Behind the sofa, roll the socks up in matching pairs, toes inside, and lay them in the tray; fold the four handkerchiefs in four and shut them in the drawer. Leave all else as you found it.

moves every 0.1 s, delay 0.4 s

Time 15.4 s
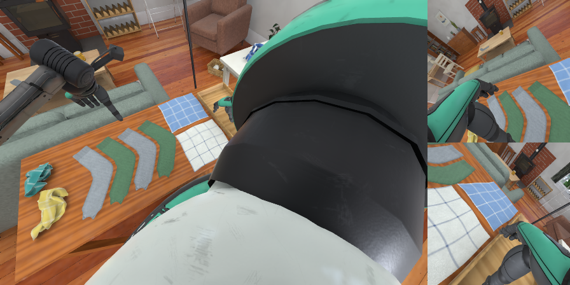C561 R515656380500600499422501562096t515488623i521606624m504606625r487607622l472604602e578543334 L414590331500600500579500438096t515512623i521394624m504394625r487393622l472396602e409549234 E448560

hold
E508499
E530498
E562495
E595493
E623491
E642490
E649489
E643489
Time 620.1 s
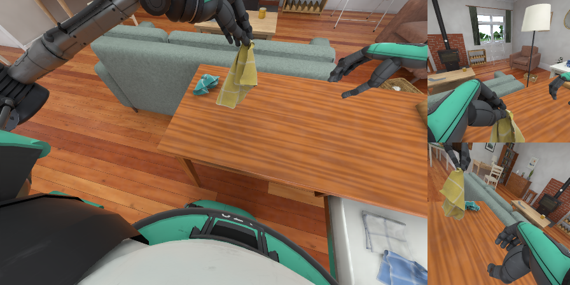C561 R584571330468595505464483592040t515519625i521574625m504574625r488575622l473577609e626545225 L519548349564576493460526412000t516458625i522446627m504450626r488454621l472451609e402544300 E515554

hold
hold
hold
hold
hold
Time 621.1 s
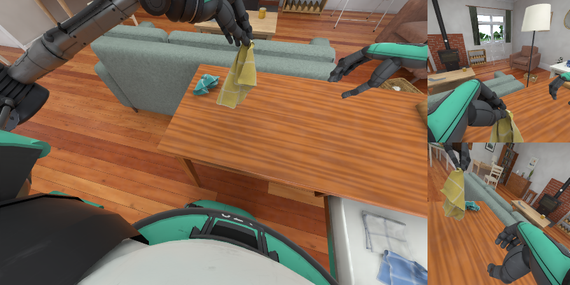C561 R584571330468595505464483592040t515519625i521574625m504574625r488575622l473577609e626545225 L519548349564576493460526412000t516458625i522446627m504450626r488454621l472451609e402544300 E515554

R500502500499501502500t500502500r500497500l500497500 L501499498501506501500
R500504500498502504500t500507499i500498500m500499500 L502499496502512503500
R501505500498502505500t500503500m500498500 L502498495502515503500
R501505500498501505500t500504499m500499500 L503498494502515503500
R501506499498501505500t501509498i500495499m500497499 L503498494502515503500
R501506499498502505500t500501500i500499500m500500501 L503498495502515503500e508498506
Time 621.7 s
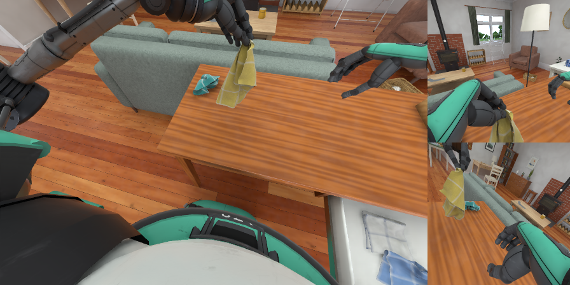C561 R584571330468594505464483592040t515519625i521574625m504574625r488574622l473577609e626545225 L519548349564577491457526413000t516458625i522446627m504450626r488454621l472451609e403544300 E515554

R501506500497502505500t500505499i500497500m500498500 L503498495502515503500
R501505500497502505500t499494502i500501501m500500501 L503498494502514504500
R501506500498502505500t500495501m500499500 L503498494502514504500
R501505500498502505500 L503498495502515503500
R501505500498501504500 L503498494502515503500
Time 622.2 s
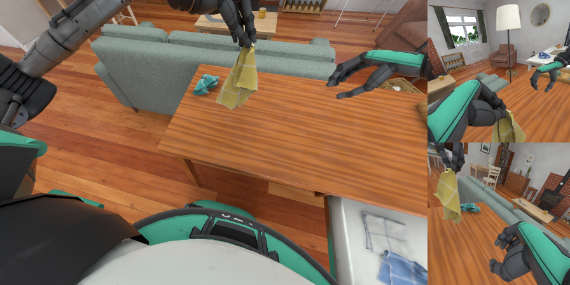C561 R584574330459591502469484594027t516529623i521570625m504572625r488572622l473574609e626546224 L520548346555581478434526429000t516458625i522447627m504450626r488454621l472451609e406544303 E515554

R500506500498501505500t500499500 L503498494502514504500
R500506500497501505500 L503498494503514504500
R500506500497501506500 L503498494504514503500
R500506501497502506500 L503498494504514502500
R499507501497502507500 L503498493504514502500
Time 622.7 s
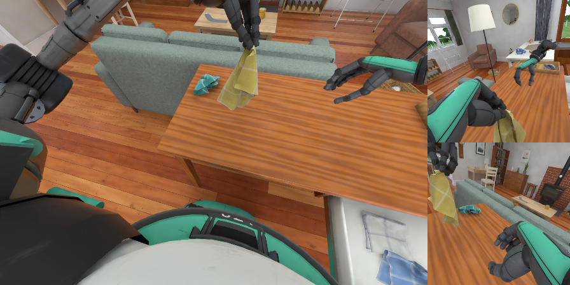C561 R584577330452588500473485595033t515523625i521571626m504571625r488572622l473574609e625547224 L521547343543585469418523448000t516458625i522447627m504450626r488454621l472451609e413544307 E515554

R498507501497501507500 L503498493505514503500
R498507501497501507500 L504498493505514503500
R497506501497501506500e499502502 L504498493504514503500
R496507501497501506500e499502502 L503498493504514503500
R496506502497501506500 L503498493505514502500
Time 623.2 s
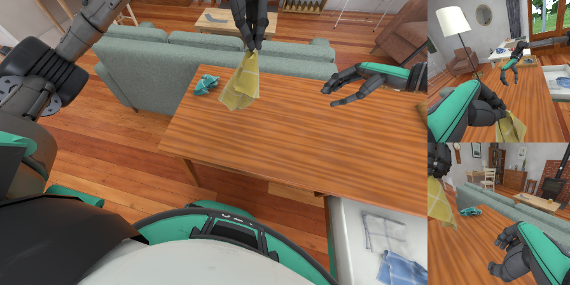C561 R583581330442581496477488597034t515522625i521571626m504571625r488572622l473574609e625550225 L522547339529589465405521475000t516458625i522447627m504450626r488454621l472451609e421544311 E515554

R495507502497501507500 L503499493505514502500
R495506501497502507500 L503499493505514503500
R495505501497502507500 L503499493504514503500e515491504
R496504502497502507500 L503499492505514502500
R495505503497502509500 L503499492505514501500
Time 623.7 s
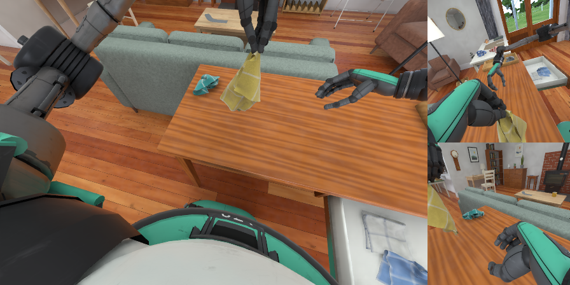C561 R581584331433574493480490597034t515522625i521571626m504571625r488572622l473574609e624552227 L524546336516593466401517500000t516458625i522447626m504450626r488454621l472451609e429541314 E515554

R494505503497502510500 L502500493505514500500
R493505504496503510500 L502499493506514500500
R493504505496503509500 L502499492506514500500
R493504506496503509500 L501499492505514501500
R492503507497502510500 L501499492505514501500
